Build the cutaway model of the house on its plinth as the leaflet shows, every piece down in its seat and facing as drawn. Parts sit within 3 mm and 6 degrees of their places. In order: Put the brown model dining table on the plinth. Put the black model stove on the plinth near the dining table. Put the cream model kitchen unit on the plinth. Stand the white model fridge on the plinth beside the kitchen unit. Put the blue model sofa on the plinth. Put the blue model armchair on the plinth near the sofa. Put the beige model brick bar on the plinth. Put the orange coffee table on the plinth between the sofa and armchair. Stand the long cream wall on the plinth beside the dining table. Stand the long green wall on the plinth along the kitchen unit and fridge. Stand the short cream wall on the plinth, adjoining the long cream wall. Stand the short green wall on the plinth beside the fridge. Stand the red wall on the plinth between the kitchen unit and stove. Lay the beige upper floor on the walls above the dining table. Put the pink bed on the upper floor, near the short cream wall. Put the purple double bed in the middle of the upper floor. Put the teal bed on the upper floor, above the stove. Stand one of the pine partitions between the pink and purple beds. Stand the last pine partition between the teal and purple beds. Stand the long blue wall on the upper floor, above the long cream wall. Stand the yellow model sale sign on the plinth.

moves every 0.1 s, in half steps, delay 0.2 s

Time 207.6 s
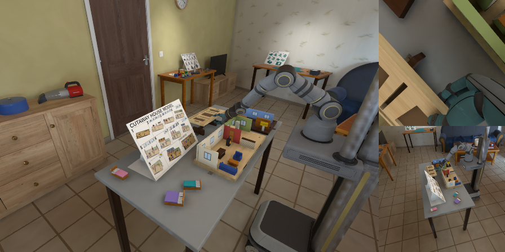C526 R547632550419505559503600497010t513527604i519550604m505549604e618546483

hold
R502498500
hold
hold
hold
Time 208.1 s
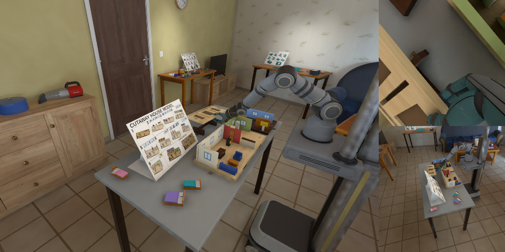C526 R547630550419500559500600500010t514527604i518550604m507549604e617546480

R500490500
R500478500
R500454500t501530485i499488495
R502430502
R502402502
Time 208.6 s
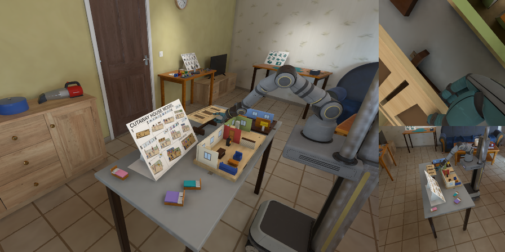C526 R547629550419500559500600500010t514527604i518550604m507549604e618545480

R502384502
R500370502
R500366502
R500362502
R500364502
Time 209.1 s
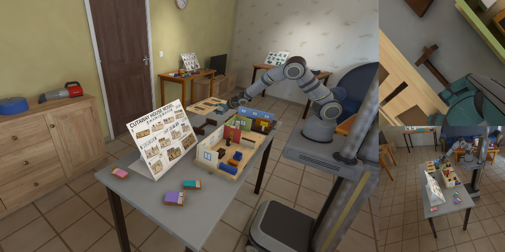C526 R547611550419500559500600499010t513527604i519550604m507549604e627534480

R492370501
R480382497e545476512
R451406489502500500500i499489496
R422430479
R391460458
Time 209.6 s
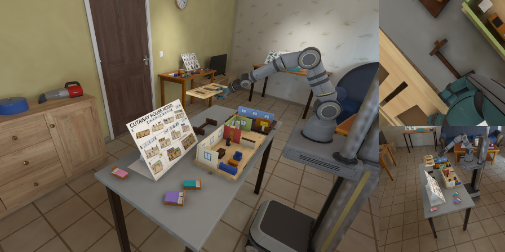C526 R546585550419500559500600500010t513527604i519550604m507549604e642524484

R371478439502500498500
R372492409
R383496382502498498500
R416498355502498498500
R448498339
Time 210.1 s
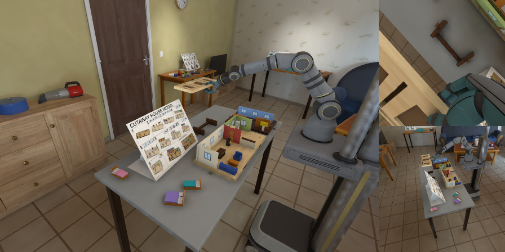C526 R525576542419501559502600500010t513527604i520550604m507549604e631530482

R490500331502500498500
R526504332
R561518341502500498500
R588538353
R612568369502500498500
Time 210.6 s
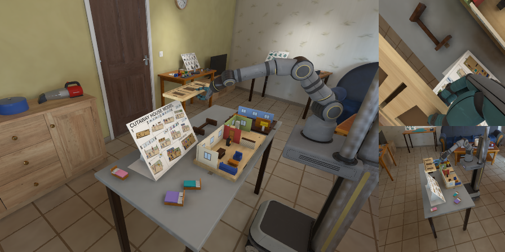C526 R515577510419502558504600501010t513527604i520550604m507549604e626533468

R628594381
R640614399e566478433
R643626415500500498500i499490496m497486493e556490435
R632632438e538504435
R615632458m499487494e516520434
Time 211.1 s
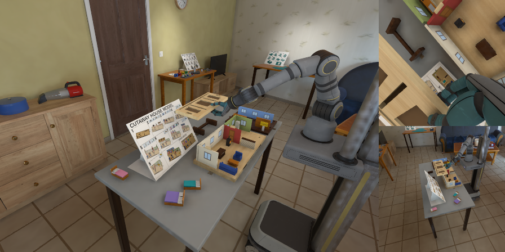C526 R536590482419502558504600503010t513527604i520550604m507550604e640525453

R582622475500500498500m503490496e495534433
R552604487e485542437
R527576496m501487494e481540451
R512552502
R506528503i497490497m499485493
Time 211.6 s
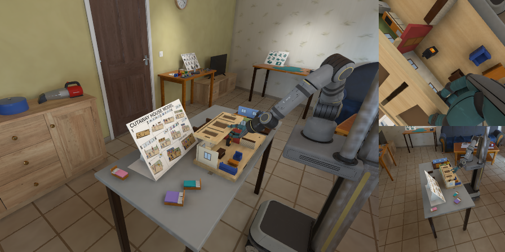C526 R557615472418502558505600503010t512528604i521551604m505551605e643529439

hold
hold
Ri498489496
hold
hold
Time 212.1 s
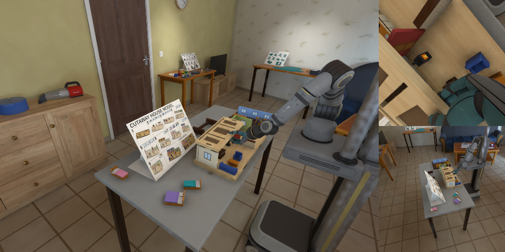C526 R558622472418503558506600503010t512528604i520551605m506551605e641533435

hold
hold
R499496504
hold
hold
hold
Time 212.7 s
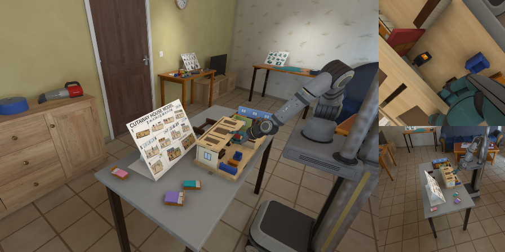C526 R558622472418503558506600503010t512528604i521551605m506551605e641533435

R500502502497500504500
R500506502493500507500
R500508502490502511500t504529486m498484493
R500508502488502510500
R500506502
R500504502495500505500t504529485i498488495m503488494
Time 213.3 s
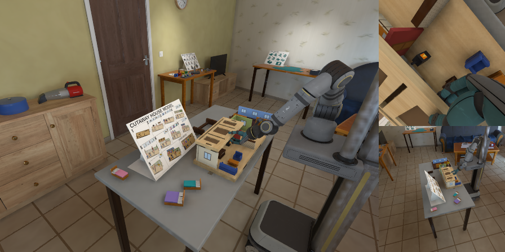C526 R558623473418503558504600501010t512528604i521551605m506551605e641533435

Rm503490495
hold
Rm500486494
hold
R502498502504500499500
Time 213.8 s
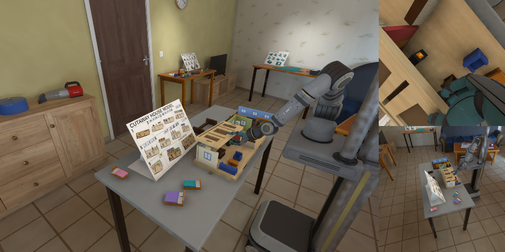C526 R558624473419502558499600496010t513528604i521551605m504551605e640534434

R502498502511498493500e502510486
R502500502515498492500
R500502502
R500504502507500497500t501528486m500485493
R500504502
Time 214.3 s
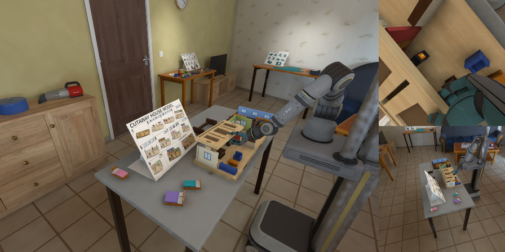C526 R558624473418501558501600499010t514528604i521551605m505550605e641535433

R500506502
R502506502i497488496m496484492
R502508502
R502508502
R500510502t503528486i497487495m504487494
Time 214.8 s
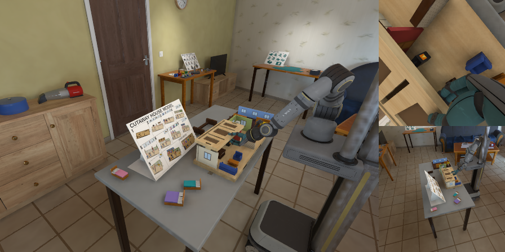C526 R558625473418501558504600503010t514528604i521551605m508550605e640536432

R500510502
R500510502
R500508502t502528486m500485492
R500506502
R500504502
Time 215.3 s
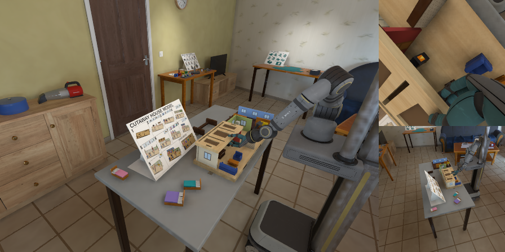C526 R558627473418501558504600503010t513528604i520551605m505551605e639538431

hold
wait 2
R501498504
Rt502522491i498490497m502488495
Rt500508498i499497499m501496499
Rt500499500i500501500m500501500
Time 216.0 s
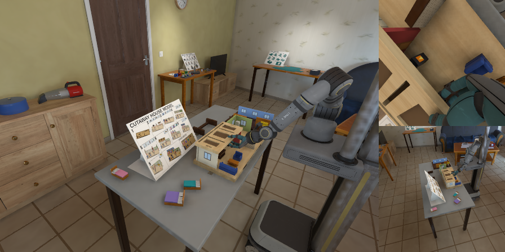C526 R558628473418501558504600504010t512528604i520551605m502550605e638539430

Rt500499500i500501500
Rt500499500i500502500m499502500
Rt500498500i500502500m499502500
Rt500494500i500506500m500505500
Rt501492500i500508500m502508499
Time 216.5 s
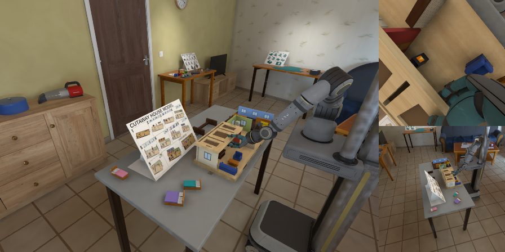C526 R558628473418501558504600504015t512526604i520554605m502553606e638538430

Ri500506500m502506499
Ri500502500m503503500
R502500502
R508500497
R518500490m501500500
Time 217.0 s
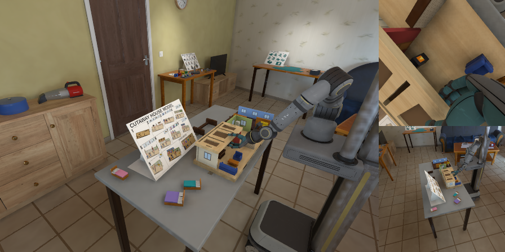C526 R558628473418501558503600504030t513518604i520561605m504560605e638538430

R533500479
R545500470
R545500470
R538500475
hold
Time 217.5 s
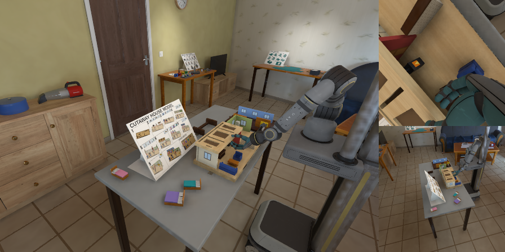C526 R562628470418501558503600504030t513518604i520561605m505560605e641537430

hold
hold
hold
R502490502
R502478502t500497500i500503500m500504500
R500456502t500491500i500509500m500509500
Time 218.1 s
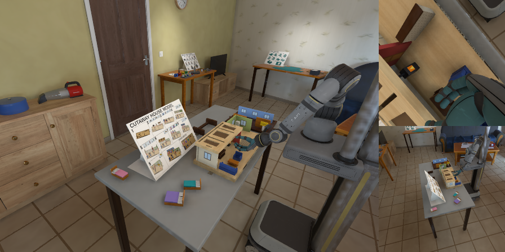C526 R567628466418501558503600504030t513518604i520561605m505560605e644535429

R500438502t500490500i500510500m500511500
R500424502
R500422502t500496500
R500436502m500501500
R499454504500500500500
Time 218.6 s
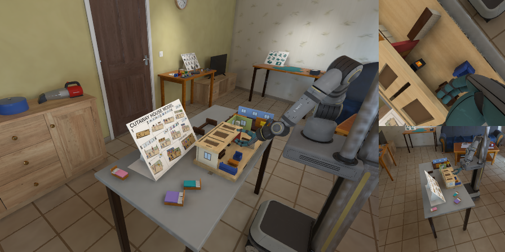C526 R567618466418501558503600503050t513508604i520571605m505571605e647529435

R499474504
Re510496503
hold
R500498500
hold
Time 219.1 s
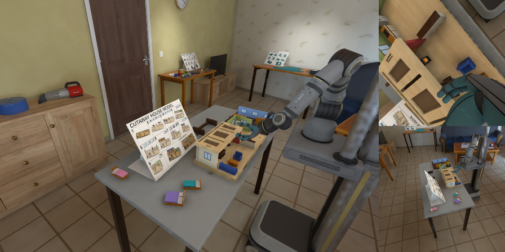C526 R567611467418501557504600503052t513507604i520571605m505572605e652523443

hold
hold
B500501500
B501504501
B501510503
B502516504
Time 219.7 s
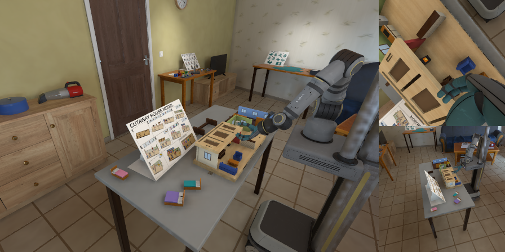C526 R567610466418501558504600503052t513507604i520571605m505572605e652523442

B502521506
B503526507
B503532509
B504537510
B504542511
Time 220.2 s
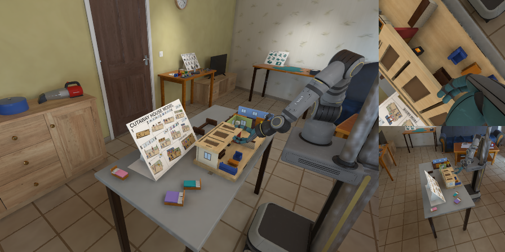C526 R560610457417501556503600503052t513507604i520571605m505572605e647523435

B505546512
B505551513
B506555515
B506559516
B507562517
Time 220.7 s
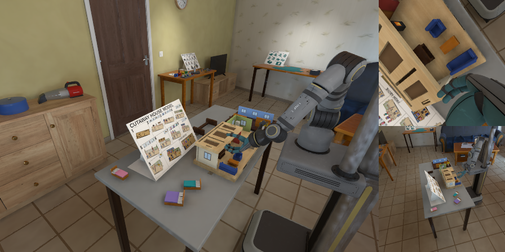C526 R546610435415501553503600504052t513507604i520571605m505572605e634523418

B507566518
B507570519
B507573519
B507574520
B507576520
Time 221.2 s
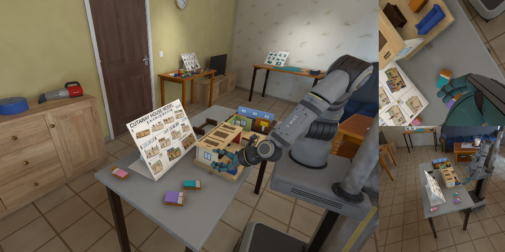C526 R526610402412501547503600504052t513507604i520571605m505572605e615523391

B507578521
B508580521
B508581522
B508581522
B508581522
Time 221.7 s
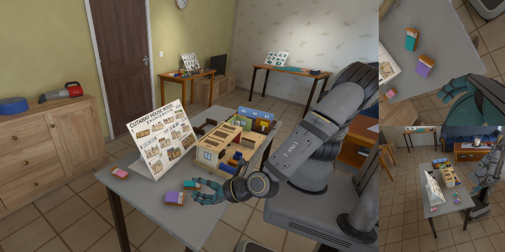C526 R505610361409501541503600504052t513507604i520571605m505572605e595523357

B508581522
B508581522
B507580521
B507578521
B507576520
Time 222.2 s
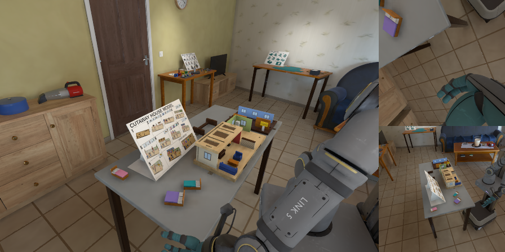C526 R487611317406501534503600504052t513507604i520571605m505572605e577523320

B508574520
B507572519
B507569519
B507566518
B507563517
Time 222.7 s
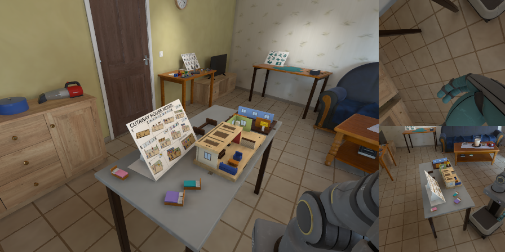C526 R474611279404501528502600504052t513507604i520571605m505572605e563523284

B506559515
B505555514
B505550514
B505546513
B504541511
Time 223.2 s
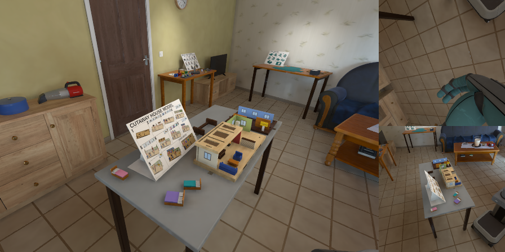C526 R464611241402501522502600505052t513507604i520571605m505572605e553523254

B504536510
B503531508
B503526507
B502521505
B502515504
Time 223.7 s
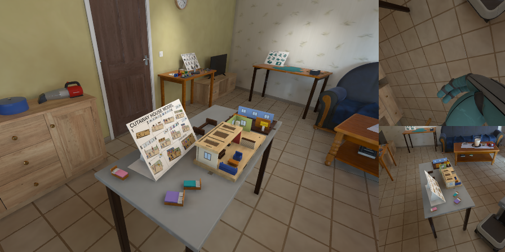C526 R460611220402501518502600505052t513507604i520571605m505572605e547523234

B501510503
hold
B505503497
B513504490
B524508483
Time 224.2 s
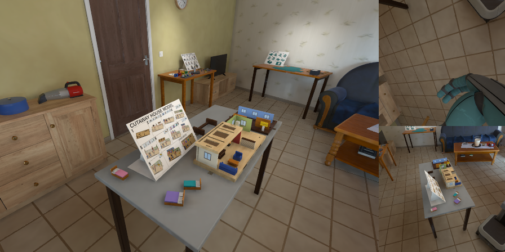C526 R458611212401501517502600505052t513507604i520571605m505572605e545523227

B534511477
B543514471
B551517465
B558519460
B564520456
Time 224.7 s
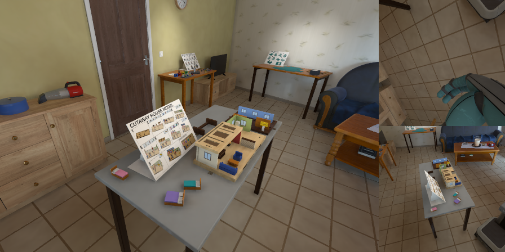C526 R439610219403501524502600505052t513507604i520571605m505572605e530524226

B568521454
B570522452
B571522451
B571522452
B568522453
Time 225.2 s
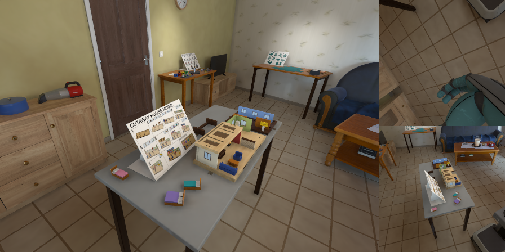C526 R401611236408501539503600504052t513507604i520571605m505572605e493523229

B564521456
B558519460
B552516465
B543514470
B534511476
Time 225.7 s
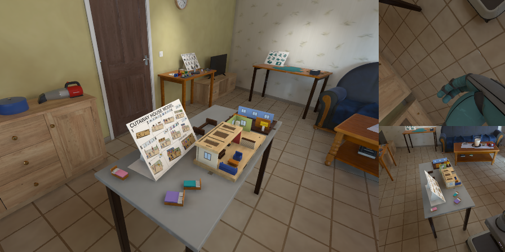C526 R366611259415501553504600504052t513507604i520571605m505572605e455523239

B524509483
B514505490
hold
hold
hold
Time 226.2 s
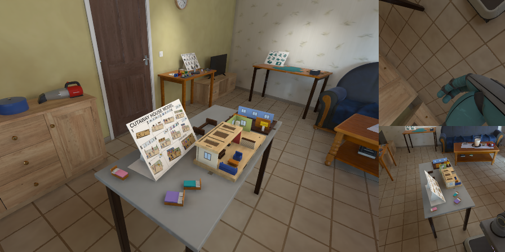C526 R352611270419501558504600503052t513507604i520571605m505572605e438523245

hold
hold
hold
R499488510498504502500
R495474520493512505500
R489448537486524512500
